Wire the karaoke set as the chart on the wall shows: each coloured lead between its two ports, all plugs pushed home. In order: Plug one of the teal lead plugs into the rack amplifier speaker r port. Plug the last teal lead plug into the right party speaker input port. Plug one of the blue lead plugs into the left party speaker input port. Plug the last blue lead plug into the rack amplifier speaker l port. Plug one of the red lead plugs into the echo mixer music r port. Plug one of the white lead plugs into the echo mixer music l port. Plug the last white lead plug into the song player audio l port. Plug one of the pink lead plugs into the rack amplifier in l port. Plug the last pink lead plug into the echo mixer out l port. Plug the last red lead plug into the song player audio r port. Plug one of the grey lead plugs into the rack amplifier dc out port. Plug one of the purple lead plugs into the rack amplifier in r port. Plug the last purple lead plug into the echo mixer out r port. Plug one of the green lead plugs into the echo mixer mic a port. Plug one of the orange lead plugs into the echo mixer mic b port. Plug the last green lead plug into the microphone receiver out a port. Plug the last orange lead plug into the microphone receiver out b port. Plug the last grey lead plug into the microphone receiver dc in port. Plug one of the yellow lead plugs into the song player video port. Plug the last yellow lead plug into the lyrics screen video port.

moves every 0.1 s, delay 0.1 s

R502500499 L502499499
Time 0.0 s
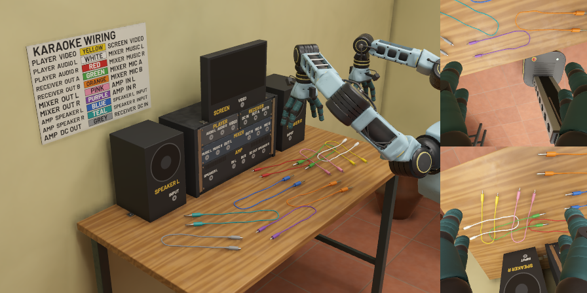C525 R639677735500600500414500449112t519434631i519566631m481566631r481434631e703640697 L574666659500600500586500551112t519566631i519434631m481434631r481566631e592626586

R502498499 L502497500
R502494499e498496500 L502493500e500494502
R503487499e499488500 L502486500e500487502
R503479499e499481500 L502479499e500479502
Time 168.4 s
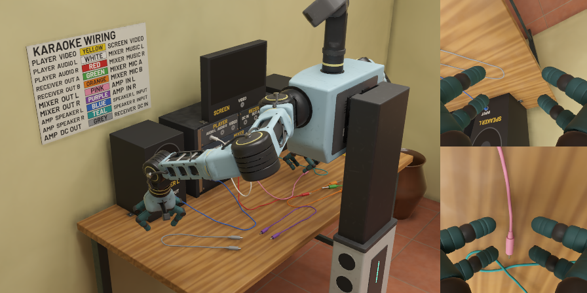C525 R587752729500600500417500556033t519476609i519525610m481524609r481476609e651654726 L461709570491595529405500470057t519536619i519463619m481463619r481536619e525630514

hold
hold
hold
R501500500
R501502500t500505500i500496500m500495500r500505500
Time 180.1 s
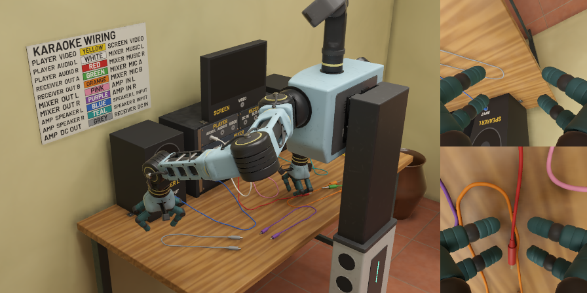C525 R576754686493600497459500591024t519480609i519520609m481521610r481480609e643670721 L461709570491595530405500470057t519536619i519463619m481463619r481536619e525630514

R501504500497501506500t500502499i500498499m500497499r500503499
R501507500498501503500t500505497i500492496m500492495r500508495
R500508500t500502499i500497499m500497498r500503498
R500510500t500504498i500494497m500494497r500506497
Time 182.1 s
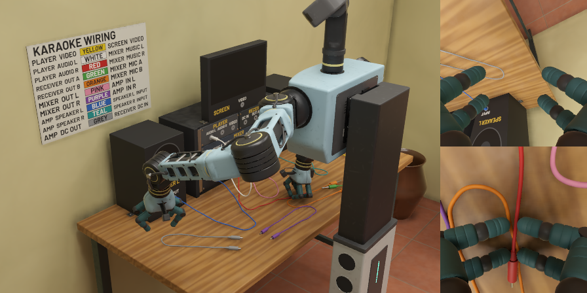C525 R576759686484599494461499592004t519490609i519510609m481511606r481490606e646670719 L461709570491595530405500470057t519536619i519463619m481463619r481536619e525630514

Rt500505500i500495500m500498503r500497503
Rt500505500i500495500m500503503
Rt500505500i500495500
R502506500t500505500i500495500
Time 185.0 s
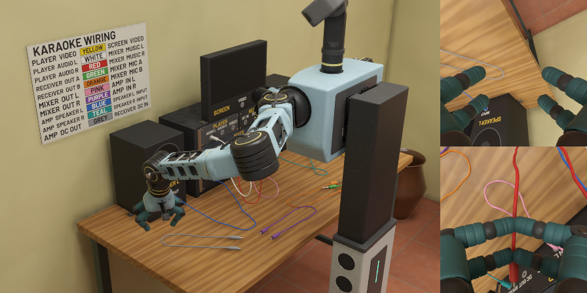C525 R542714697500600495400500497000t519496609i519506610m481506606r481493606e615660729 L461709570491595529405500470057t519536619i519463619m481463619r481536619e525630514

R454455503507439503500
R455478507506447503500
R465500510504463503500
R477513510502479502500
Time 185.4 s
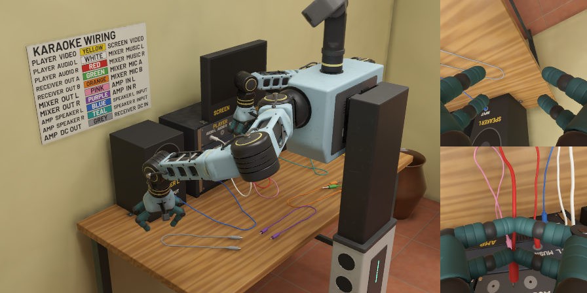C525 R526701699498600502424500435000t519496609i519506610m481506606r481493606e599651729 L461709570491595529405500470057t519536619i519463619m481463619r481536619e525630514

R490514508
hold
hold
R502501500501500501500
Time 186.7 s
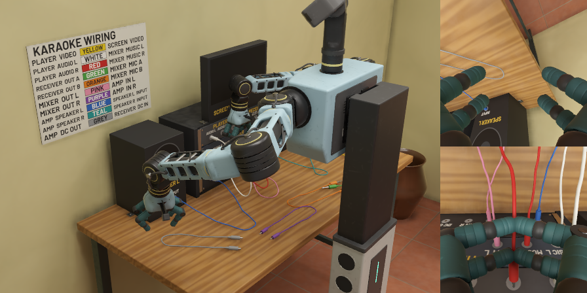C525 R521705701496600504432500426000t519496609i519506610m481506606r481493606e595652727 L461709570491595530405500470057t519536619i519463619m481463619r481536619e525630514

R499505502
R499505503
R499505503
R499505503500500501500
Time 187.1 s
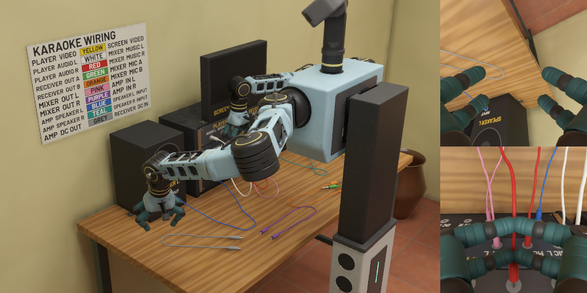C525 R521706702497600503432500426000t519496609i519506610m481506606r481493606e595652727 L461709570491595529405500470057t519536619i519463619m481463619r481536619e525630514

R498504503
R497502504
R497498504
R498495503
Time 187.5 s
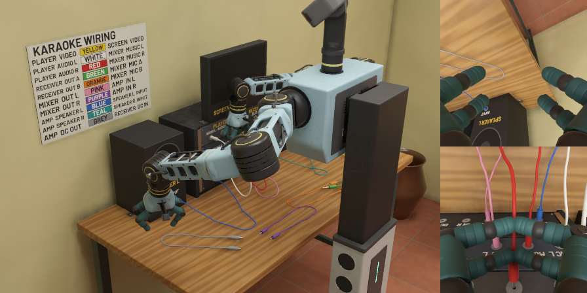C525 R520708703496600503432500426000t519496609i519506610m481506606r481493606e595652726 L461709570491595529405500470057t519536619i519463619m481463619r481536619e525630514

R499493502
R499492502m500487488
R499491502t500514488r500513488
R498493503
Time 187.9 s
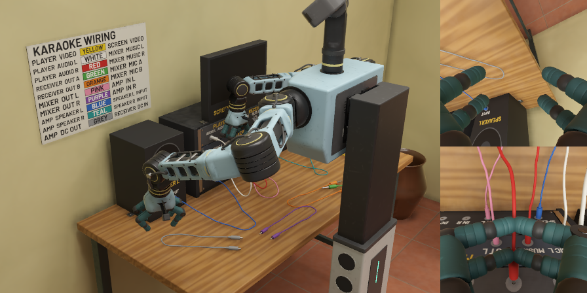C525 R519706704496600503432500426000t519496609i519506610m481507606r481493607e594652726 L461709570491595530405500470057t519536619i519463619m481463619r481536619e525630514

R497495505
R496497506
R495498506
R494498507
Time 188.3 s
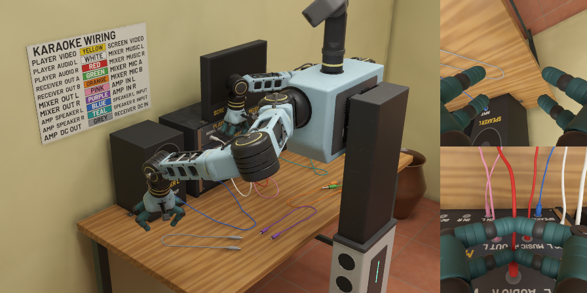C525 R518705704496600503432500426000t519496609i519506610m481507606r481493607e593651726 L461709570491595530405500470057t519536619i519463619m481463619r481536619e525630514

R493499509
R492499510
R492499510
R493499508
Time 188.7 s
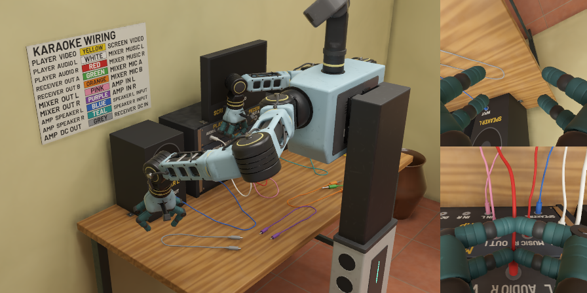C525 R517704705496600503433500426000t519496609i519506610m481507607r481493607e592651726 L461709570491595530405500470057t519536619i519463619m481463619r481536619e525630514

hold
R495500506
R497500505
R499500503
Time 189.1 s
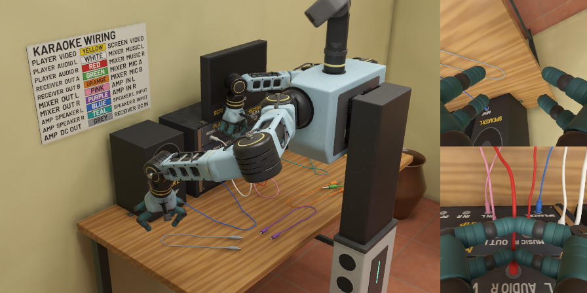C525 R517704706496600504432500426000t519496609i519506610m481507607r481493607e592651726 L461709570490595530405500470057t519536619i519463619m481463619r481536619e525630514

R500500502
R501500501
hold
hold
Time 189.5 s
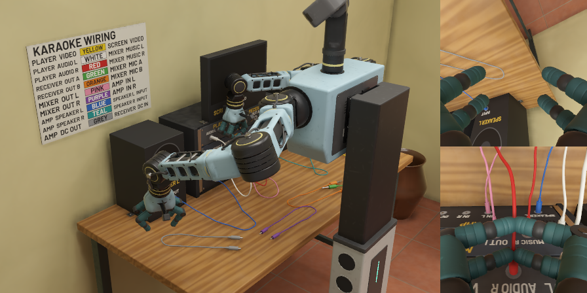C525 R517704706496600504432500426000t519496609i519506610m481507607r481493607e593651726 L461709570491595530405500470057t519536619i519463619m481463619r481536619e525630514

hold
Rt500513488i500480481m500487488 L499500499t500491493i500509493m500510493r500491493
R500500502t500503497i500490492m500496497r500505497 L496502497t500488490i500512490m500512490r500488490
Rt500483507i500513506m500515509r500486508 L490504494t500495497i500503499m500503499r500497499
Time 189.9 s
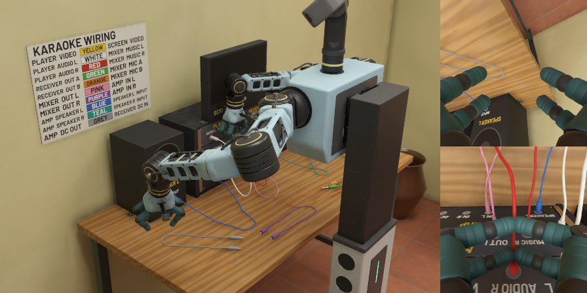C525 R517704706496600504432500426000t519496610i519506610m481507607r481493607e593651726 L460709570491595530405500470043t519529613i519470615m481470614r481530614e524630514

R500499501t500473509i500529509m500529512r500473511 L486506491500497500500t500493497i500511495m500512495r500489495
R504493498i500530508m500531511r500469511 L483508489499484500500t500498498i500502497m500503497r500498497
R512485493t500480504m500522506r500478506 L483509488498469499500t500499498i500502497m500502497r500498497
R530477493500498501500i500511501m500509502r500490502 L485509488497453498500t500500498i500499498m500499498r500501498e493499502
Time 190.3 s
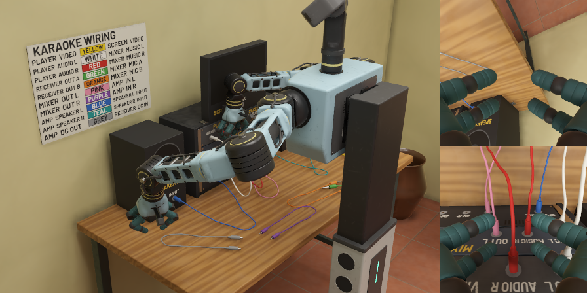C525 R517703705496600503432500426042t519472618i519530618m481532618r481469618e593651726 L455712567489595528408501461032t519524610i519476611m481477611r481524611e522630515

R549475497501496501500e538489519 L486508490496442498500t500497498i500505497m500506496r500495497e489500503
R566485511502492502500t500498500 L485508493496435497500t500491495i500513493m500514491r500487493e482502506
R575500524503490503500 L483508495497432497500t500501500i500500499m500499500r500501499e475504509
R580512533503488503500 L481509496498432496500t500503501i500496501r500504501e469505513
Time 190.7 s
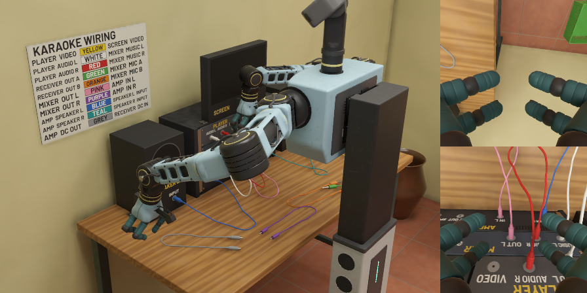C525 R536697707492600505438499422057t519464619i519536619m481537619r481463619e611647733 L449716563478597511459501409021t519520607i519482607m481484605r481518607e517631516

R581518537503488504500 L480510495499432496500e467506517
R581519538503487504500 L481512494500431496500e466506519
R581519539503487504500 L484515494500431496500e468507521
R582516539503487504500 L493516496501431496500
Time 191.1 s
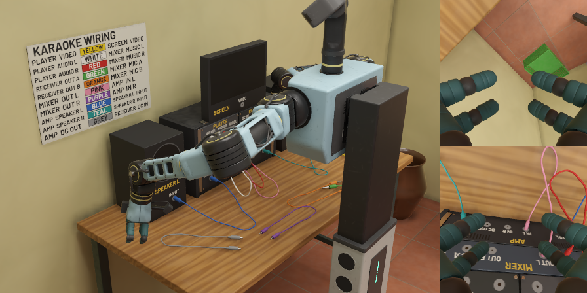C525 R558702718486599507448499415057t519464619i519537619m481537619r481463619e636645734 L443719561481598496526501403032t519524609i519476609m481476609r481524609e509632520

R582514539503487504500 L503517498502432497500
R581510540503488505500 L511515501503432498500
R581507540503488505500 L516513503504432498500
R581504541503488505500 L518510504505431499500
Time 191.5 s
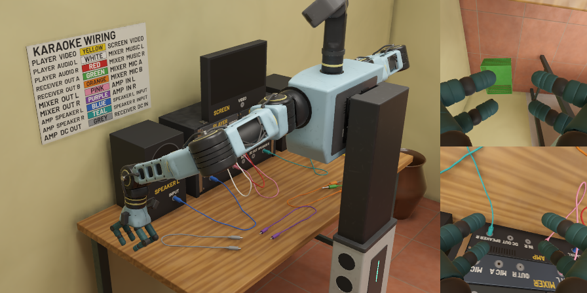C525 R584707731479598508461499408057t519463619i519537619m481537619r481463619e666633721 L444725561493599488586500450032t519524609i519476609m481475609r481524609e501634526

R581503540503488505500e538464448 L518509503505431499500
R578503540502488505500e527474456 L518508502505432500500e504501498
R573503537502490505500e520485465 L518508501505432501500e506501493
R558502529502493503500 L519508499505432502500e512502491
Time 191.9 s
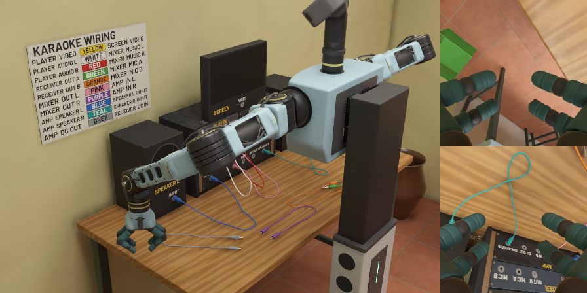C525 R613709745472596506476499403057t519463619i519537619m481537619r481463619e681619701 L450728562503600492594500535032t519524609i519476609m481475609r481524609e500634526

R542501521 L520508497504432503500
R524501511501498500500 L522508495504432504500
R512500505 L523509494503435504500
L523508495502448504500
